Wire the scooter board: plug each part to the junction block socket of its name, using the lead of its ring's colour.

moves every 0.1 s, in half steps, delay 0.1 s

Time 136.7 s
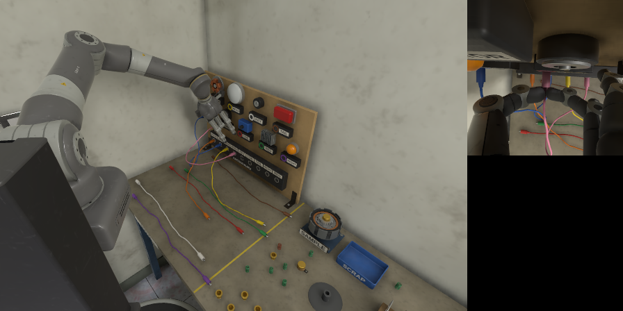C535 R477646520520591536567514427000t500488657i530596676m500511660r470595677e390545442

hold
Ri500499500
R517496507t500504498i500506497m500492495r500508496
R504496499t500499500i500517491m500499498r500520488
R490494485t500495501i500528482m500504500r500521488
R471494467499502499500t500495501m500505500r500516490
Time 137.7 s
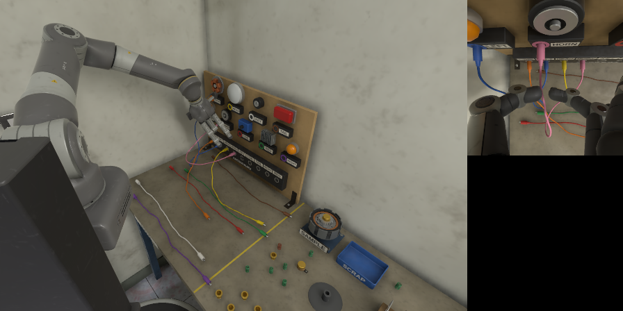C535 R468645509523591534562513422010t500483658i530623658m500516660r470619662e377540437

R473510439492536497500t500503499i500500499m500497499r500504497
R482512444492536497500t500502500i500502498m500497500r500503497
R490514447492538497500t500502499i500502498m500497499r500501499
R496516447490538498500t500499500i500504496m500500501r500501499
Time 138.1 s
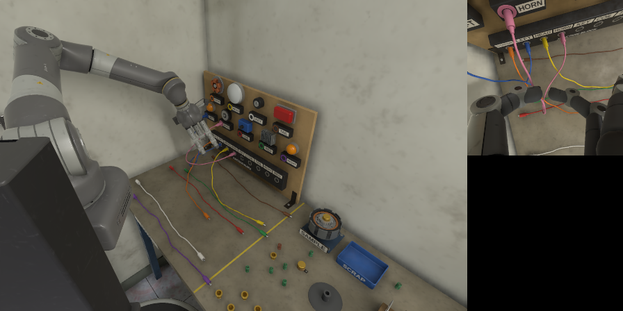C535 R462647495532592522540508409007t500484657i530621661m500514659r470623658e364542431

R499518448490536498500t500500501i500505496m500500501
R500520446492536497500t500500501
R503520446492536497500
R506520449492536497500i500501499
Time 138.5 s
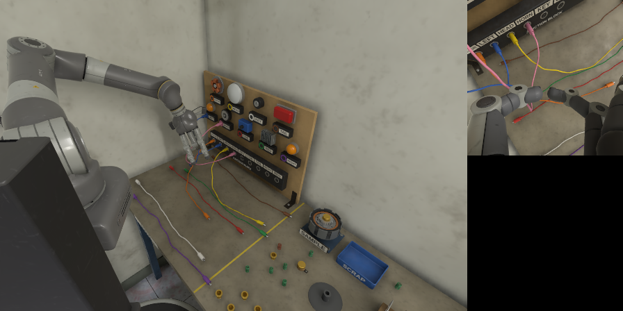C535 R461651482538592506512501401007t500484658i530623658m500514660r470624657e358548430

R509522450493538498500
R510524448493538498500e502534509
R512524447493536498500
R512524447493536498500
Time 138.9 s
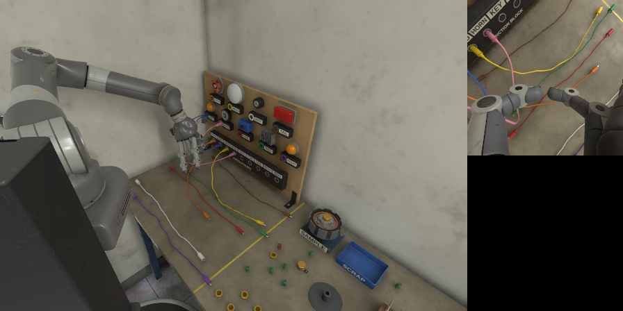C535 R463656471539591490483497401006t500484658i530625657m500514660r470624657e358554431

R512524447496536498500
R512524447496536498500
R509524447496538501500
R510526448497538500500
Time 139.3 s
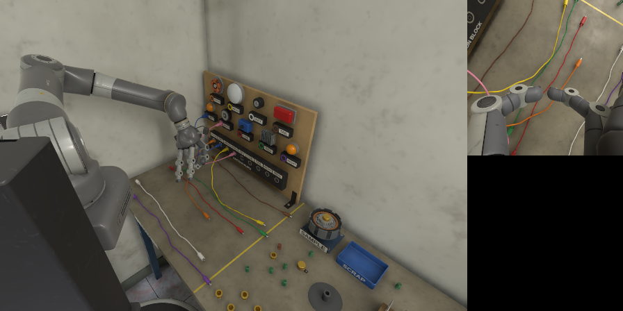C535 R466662457535590475454493412006t500484658i530625657m500514660r470624657e362559434

R512528450497536500500
R510530448497536500500
R509532450499536501500
R509536450500538503500
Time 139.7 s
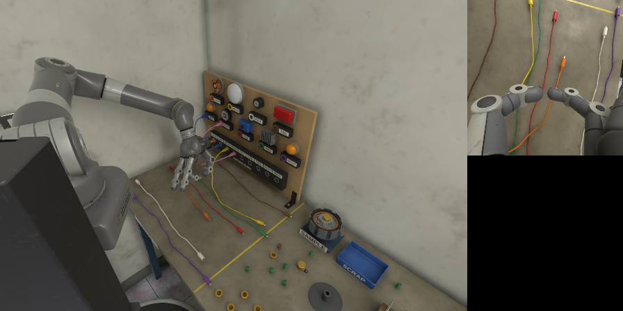C535 R468668445526590464430492429006t500484658i530625657m500514660r470624657e369563438

R510550448500536503500
R510562445500532503500e546536518
R508572455500522503500
R506572468501512501500
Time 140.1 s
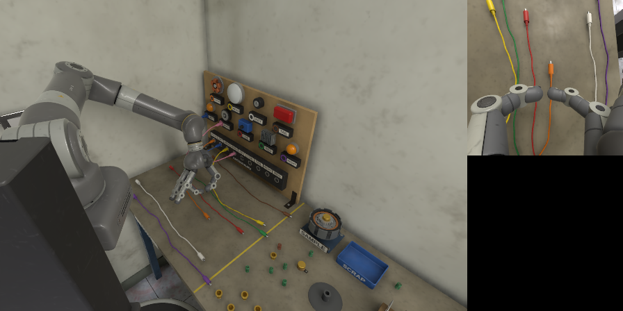C535 R470678435516590459416491447006t500484658i530625657m500514660r470624657e376567441

R504560483
R502542493
R499522499
hold
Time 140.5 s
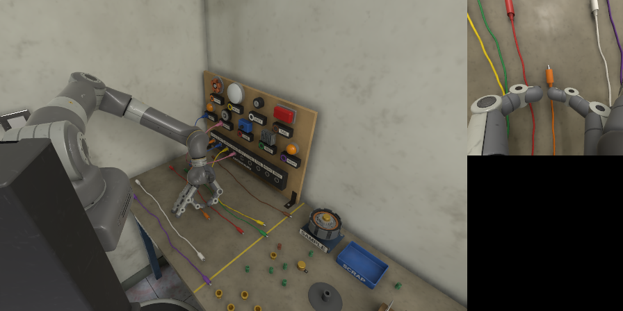C535 R471692430513590459413490452006t500484658i530625657m500514660r470624657e381575443

hold
hold
hold
R496500498507496505500
R492502497514492509500
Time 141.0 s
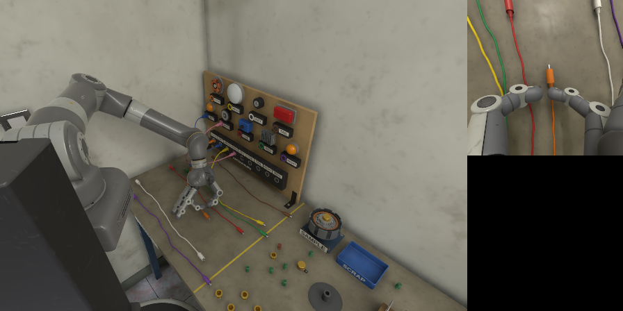C535 R471693430513590459413491452006t500484658i530625657m500514660r470624657e381575443

R490504495515490511500
R490504495515488511500
R490504495515488511500
R490504495514490509500
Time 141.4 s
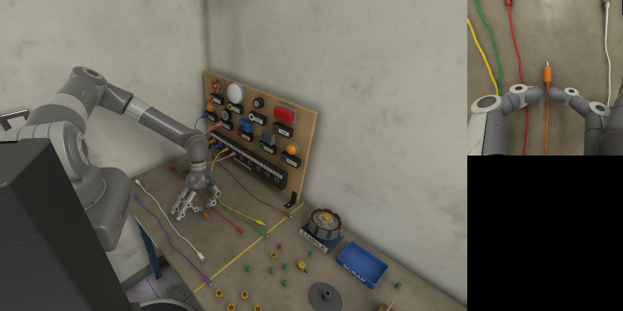C535 R469694429509595470418490444006t500484658i530625657m500514660r470624657e383570443

R495512497508494506500
R500520497
R502520496
R505514493
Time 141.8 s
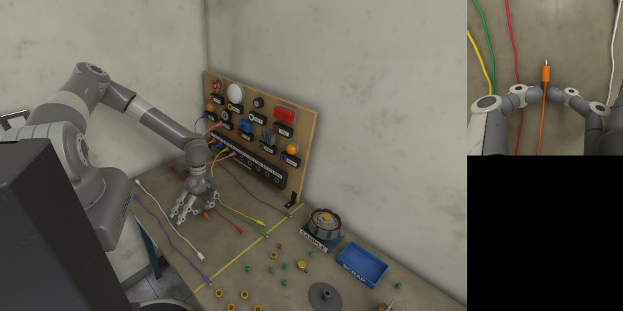C535 R467697429505597476421489440006t500484658i530625657m500514660r470624657e386569444

R508508491
R508504491
hold
hold
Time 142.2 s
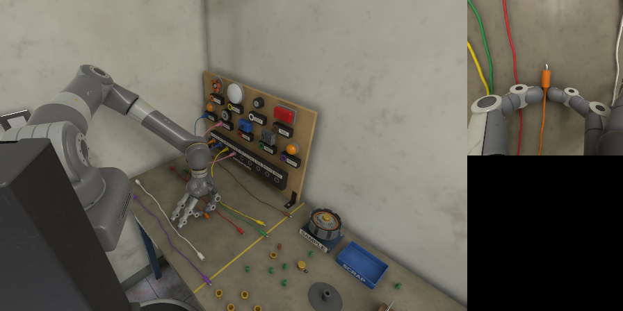C535 R469698427506597476421490439006t500485658i530625657m500514660r470624657e387570444

hold
Rt500504501m500494500
Rt500504500
Rt500504500
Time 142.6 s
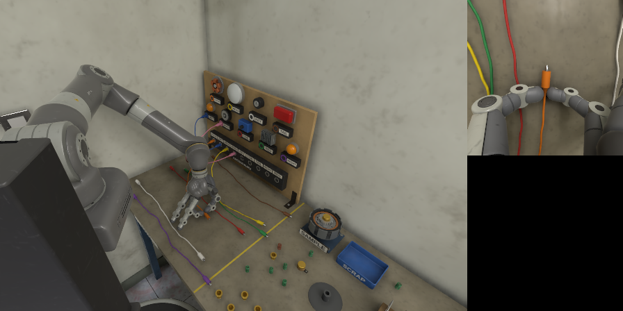C535 R469698427506597476421490439003t500486658i530625657m500512661r470624657e387570444

R499504496t500502499m500496497
Rt500503498i500496503m500493496r500496504
Ri500494505r500494505
Ri500493506r500493505
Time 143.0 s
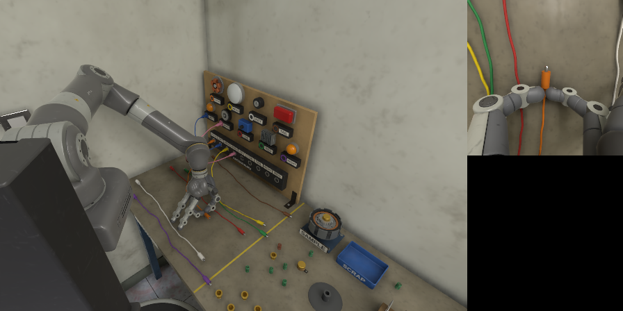C535 R469698427506597476421490440000t500487658i530622659m500510660r470623659e387570444

Ri500493506m500494497r500495504
Rt500504498i500492506m500493496r500493505
Ri500494504r500493505
Rt500505498i500496503m500492496r500492505
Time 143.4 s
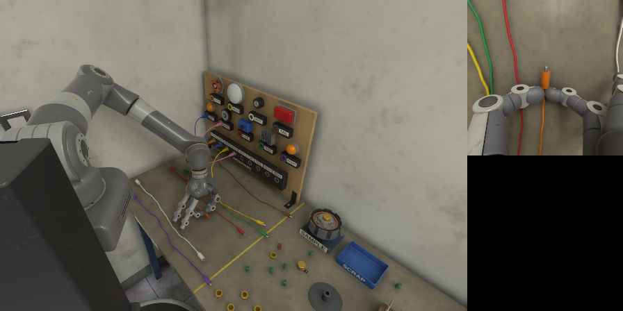C535 R469698427506597476421490439000t500487658i530613667m500510660r470613666e387570444

Rt500506497i500495503m500491495r500492505
Ri500493504m500490495r500492505
R500494500
R500476500t500507497i500493504m500489494r500492505
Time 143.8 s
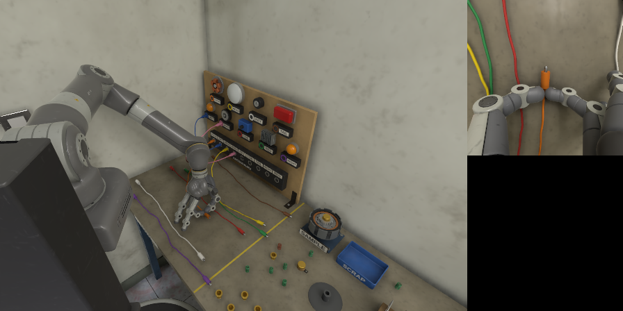C535 R469698427505597476421489439000t500487658i530607670m500510660r470609669e388570444

R498452510i500492504m500490494r500492505
R494432521500498500500t500504498i500491504m500493496r500492504e474460491
R491422535499490499500i500493503m500494497e461454486
R487420552499478499500t500504497i500496502m500493496e454452482
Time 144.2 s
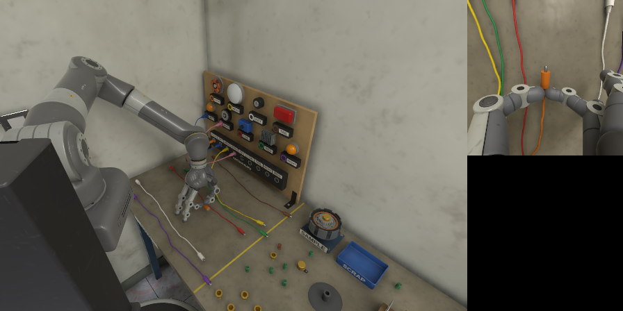C535 R468686430506597476422490438000t500487658i530598674m500510660r470599675e385563443

R485424559500470497500t500505497m500492495r500497501
R485436556500466497500t500506496m500490494
R485446556500464497500t500507496m500489494
R487454557499464496500m500488493
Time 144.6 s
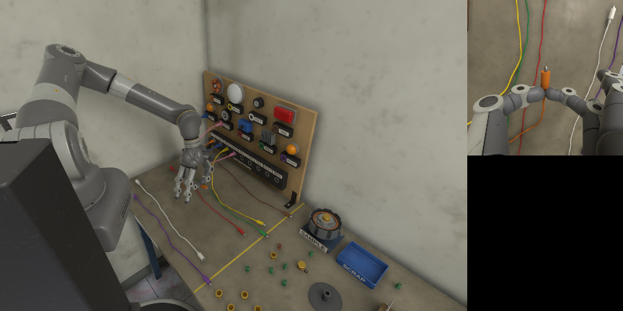C535 R465671442513597479438491422000t500487658i530596676m500510660r470595676e374553439

R487456557499464496500i500499500
R484456557500464497500
R485456559503464497500e467486481
R487458557502464496500
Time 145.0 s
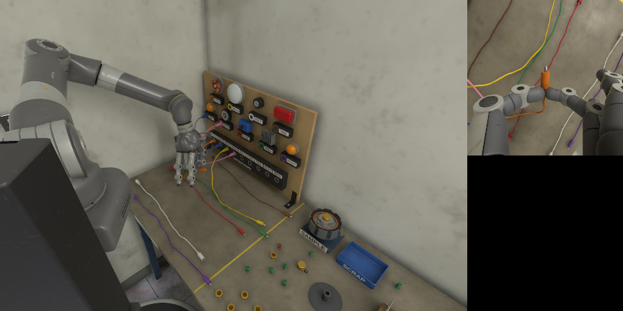C535 R462660455521596484462493408000t500487658i530594676m500510660r470595676e366549434

R485460559502462496500
R485460559503464497500
R485460559503464497500
R485460559503464497500
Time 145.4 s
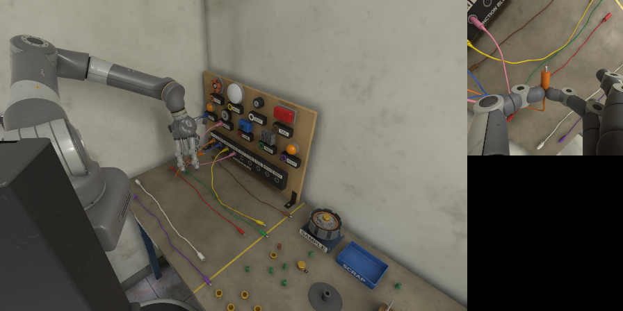C535 R458650470528596493493495400000t500487658i530594676m500510660r470595676e360545430

R485460559503464497500
R485458559503464497500
R486458560503464497500
R488460559503464497500
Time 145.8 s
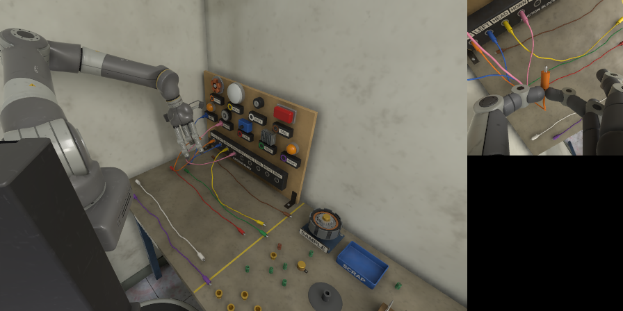C535 R455642482530595502518496402000t500487658i530594676m500510660r470595676e359542428

R489462560504464499500e502486496
R491462559504464499500
R493462562504464499500
R496460571504464499500
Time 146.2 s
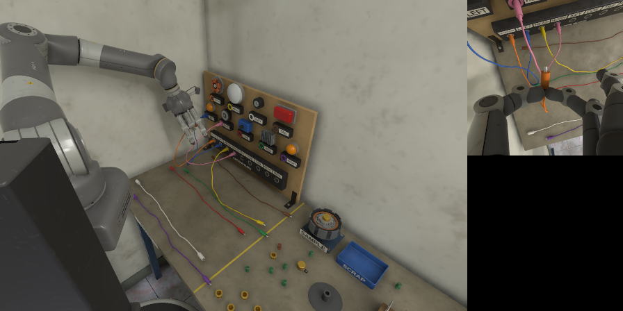C535 R452633496529595512545498411000t500487658i530594676m500510660r470595676e359538427

R502458578504466499500
R510460587504472499500
R522466588503482500500
R535476579501492501500
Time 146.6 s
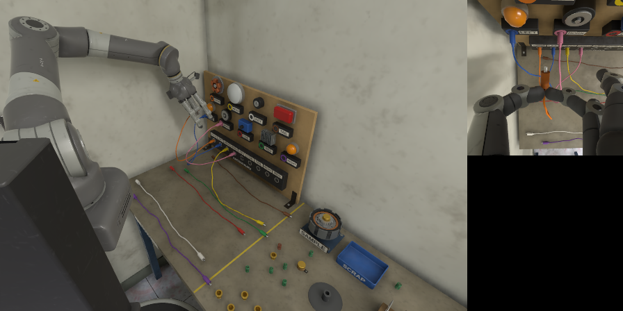C535 R454623516526594521565499424000t500487658i530594676m500510660r470595676e370536432

R539488562
R534498542
R521500524
R508500509t500506496m500490494
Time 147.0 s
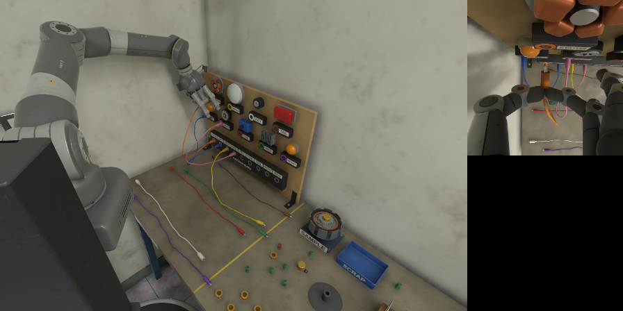C535 R461622526525594521566499425000t500487658i530594676m500510660r470595676e380539437

R500500500501498499500t500504497i500499501m500493496r500499501
Rt500503498i500501500m500495497r500501500
Ri500502500
Ri500502499r500502499
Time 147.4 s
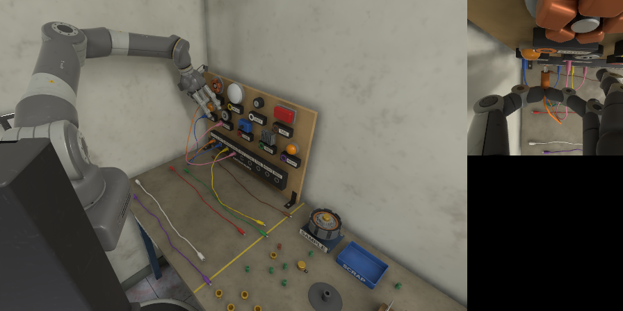C535 R461622527526594522566500425000t500487658i530595676m500510660r470595676e381539437

Ri500502499
R500500500
hold
hold
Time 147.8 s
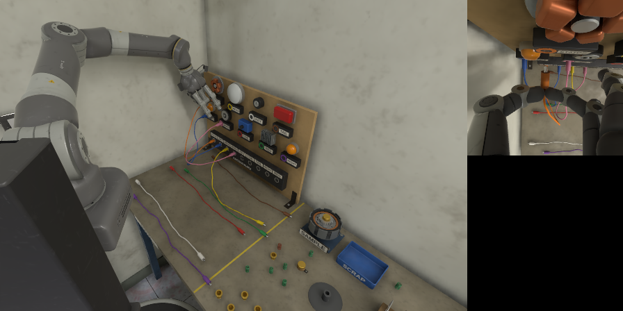C535 R461622527526594522566500425000t500487658i530597675m500510660r470597675e381539437

hold
hold
R507496507
R512494513503500500500
R511496509
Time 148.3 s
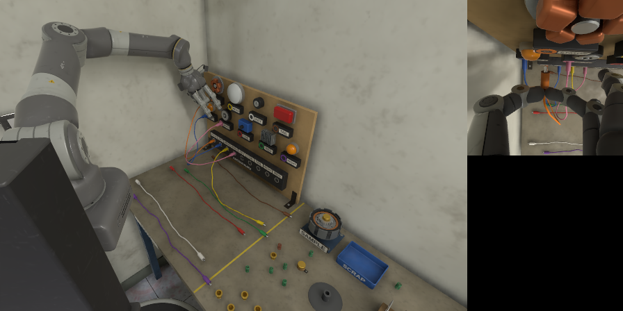C535 R462622528526594522566500425000t500487658i530597675m500510660r470597675e382539438

hold
hold
hold
hold
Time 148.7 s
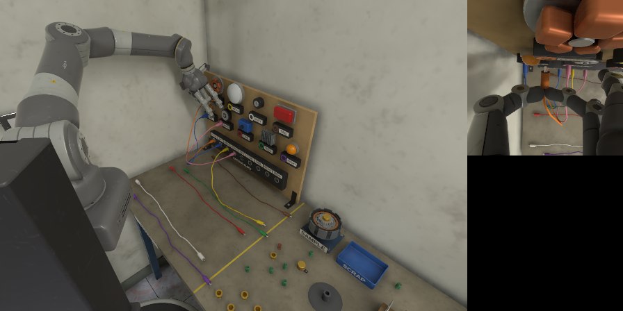C535 R463621529525594523566501425000t500487658i530597675m500510660r470597675e383539438

R504500504
R507500507499500499500
R509500508
R507500507
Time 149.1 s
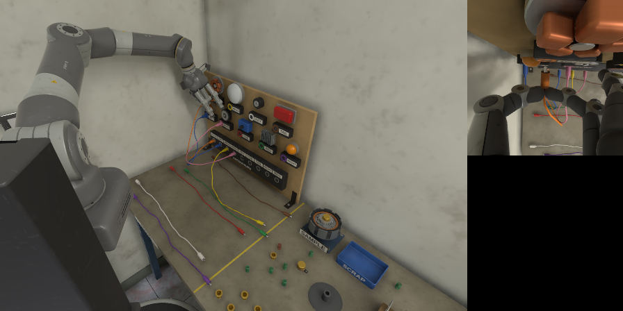C535 R464621530526594523566500425000t500487658i530597675m500510660r470597675e384540439

R507498505
R507498505
hold
R503498503t500504498m500494497
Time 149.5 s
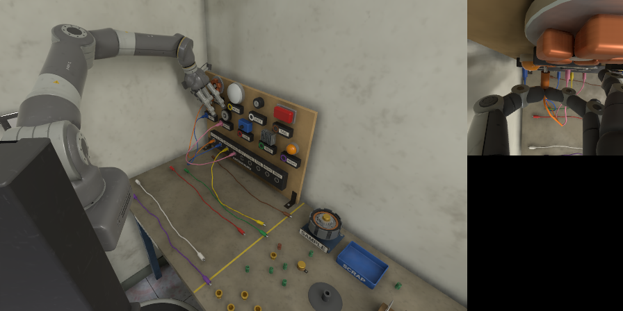C535 R465621531526594522566500425000t500487658i530597675m500510660r470597675e386541439

R503494503t500505497i500499500m500493496
R503488503t500504498i500499501m500494497r500499500
R504484502t500505497m500493495
R505482503i500499501m500491495r500499501
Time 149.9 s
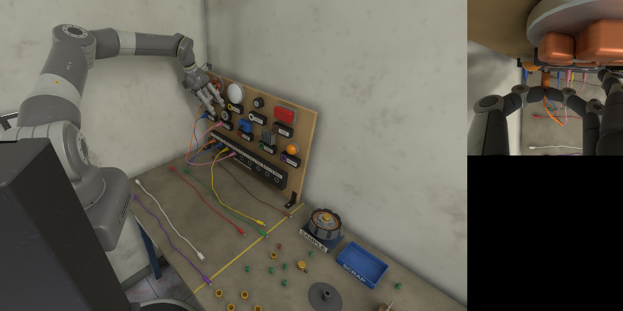C535 R465621531526594522566500425000t500487658i530596675m500510661r470596675e386541439

R510486505t500506496m500490494
R514494507t500507496m500489493r500499501
R515500508i500499500m500488493
R516500510
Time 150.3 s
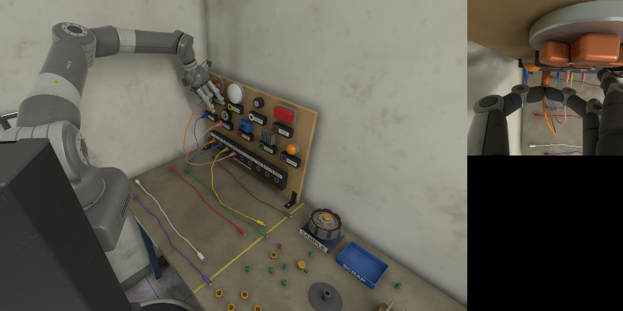C535 R465618531526594522567500425000t500487658i530596676m500510661r470596676e387540439

R521498511
R522500513
R521500511
R523500514
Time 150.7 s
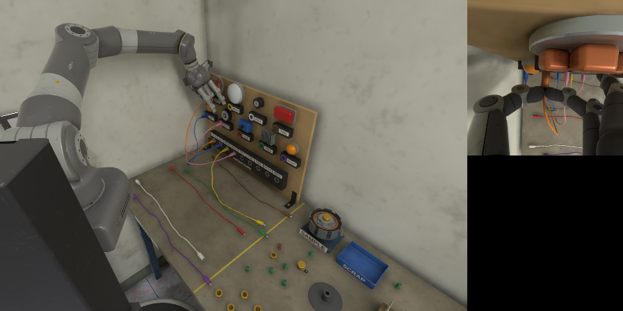C535 R466618532526594522567499426000t500487658i530595676m500510661r470595676e388540440

hold
hold
R525500513
hold
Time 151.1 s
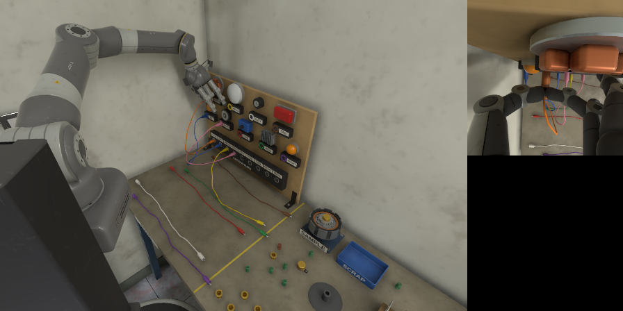C535 R466618532526594522567499426000t500487658i530595676m500511660r470595676e389541440

hold
R517502507t500504498m500493497
R507500499t500501500m500499500
R491500484t500498500m500502500
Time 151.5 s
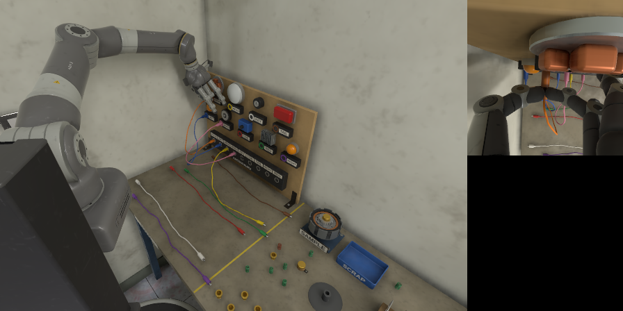C535 R466618532526594523567500426000t500487658i530595676m500510660r470595676e388540439

R475498466499502501500t500497500m500503500
R455500441t500496499m500505500
R447500424497504500500i500505497m500505500r500505497e423476464
R452510412493510501500t500498500i500516491r500517491e424484463
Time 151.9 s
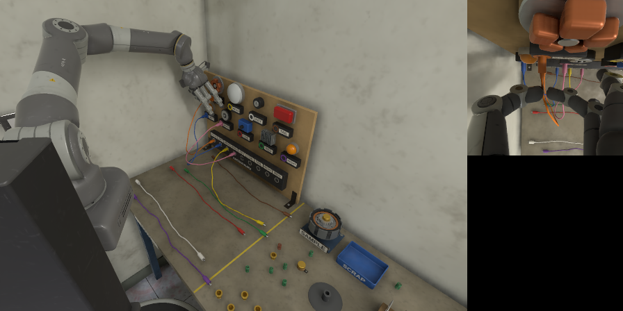C535 R460618522525594522566500425007t500484658i530595676m500513660r470595676e375535434

R466520407490516501500t500501500i500517491m500499500r500517491
R486528406490524501500i500521487r500516490
R497534406489532499500i500516489r500510492
R508536410487536498500i500512491
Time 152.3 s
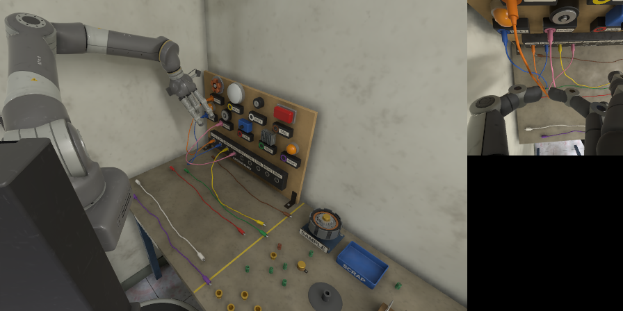C535 R454622504527595515557497418008t500483658i530612667m500514660r470613667e366533428

R512536414488536495500r500507494
R516538419488536495500i500503497
R518540417489536496500
R519540416490534495500
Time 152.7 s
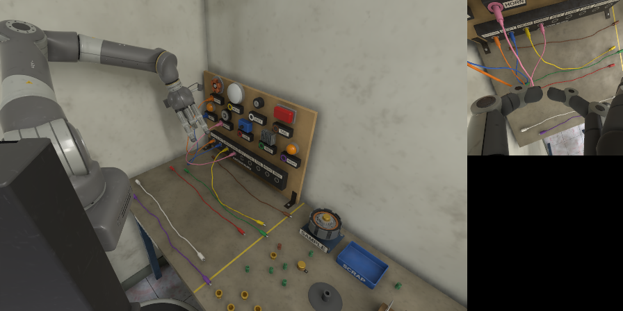C535 R457630485532595499533488406006t500484658i530624658m500513660r470614666e360537427

R519540416490534495500i500503497e491538508
R518542415490536495500
R518542415492536494500
R517542410493536493500
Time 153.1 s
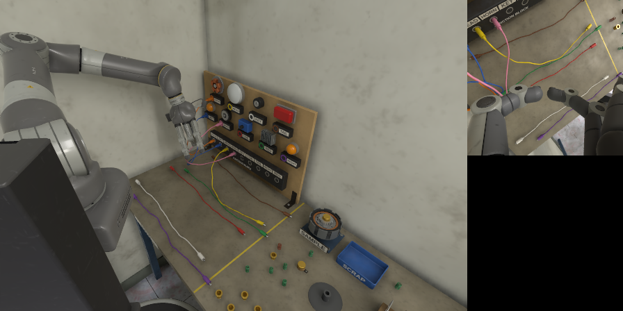C535 R461639466533593484506482402006t500484658i530621660m500513660r470614666e358544428

R514542407495534491500
R510542409498534491500i500504496
R508542410499534493500
R507542408499534493500e497530505
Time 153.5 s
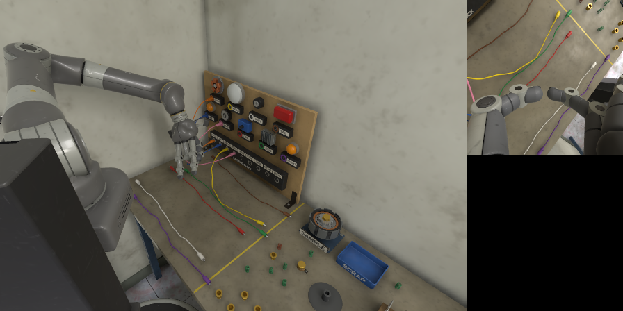C535 R464649445532591473478479405006t500484658i530622660m500513660r470614666e356551429

R504542408500534494500e501528507
R501542408502534493500e504524507
R501542408502534493500e512522511
R503544409503534495500e515522514
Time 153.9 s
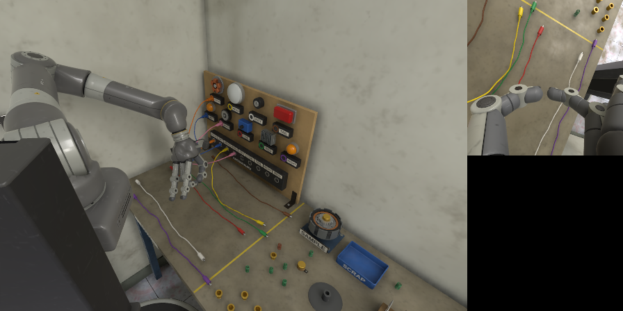C535 R465660422528589465450483415006t500484658i530622660m500513660r470614666e357558431

R501548411504532496500
R500550412503528497500
R502554415503524497500
R504562419503518497500e538540522
